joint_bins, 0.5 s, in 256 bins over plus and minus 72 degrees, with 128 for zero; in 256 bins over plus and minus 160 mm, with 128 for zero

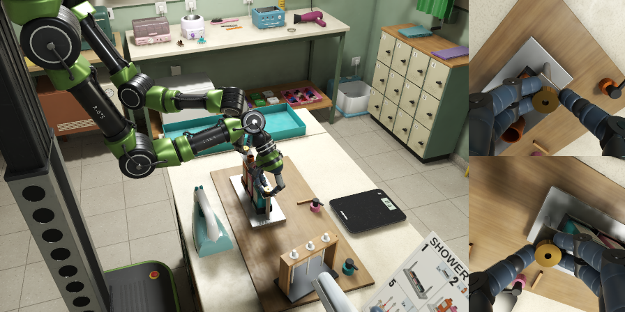R joints -2 13 89 -34 -81 -121, 582 -266 167, -1 1 -100, -53 85 1, 17, tips 0 -18 145, 12 15 146, -12 16 146. L joints -33 24 73 -37 -85 -108, 579 -22 167, -2 0 -100, 77 64 -2, 19, tips 0 21 146, 12 -14 146, -12 -17 147. Torso joints 833. Base. Camera 235 -1160 1006, 21 78 -59, 96 -28 -3

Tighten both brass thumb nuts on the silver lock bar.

130 124 134 136 142 106 4 128 128 128 128 128 128 128 129 129 127 133 121 122 113 150 0 128 129 129 128 128 128 128 129 128 128 128 128 128
